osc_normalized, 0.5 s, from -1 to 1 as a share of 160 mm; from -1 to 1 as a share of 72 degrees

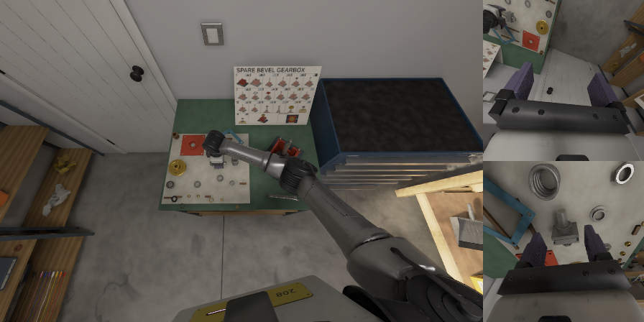R 531 27 905, 1 0 -100, -98 20 -1, 65. L 487 395 1433, 0 0 -100, 0 100 0, 94. Base. Head -12 68. Camera 216 -12 1627, 37 -8 -93, -21 -98 0

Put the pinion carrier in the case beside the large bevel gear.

[0.006, -0.004, -0.219, 0.000, 0.000, 0.000, -0.39, 0.000, 0.000, 0.000, 0.000, 0.000, 0.000, -1.00, 0.000, 0.000, 0.000, 0.000, 0.000]
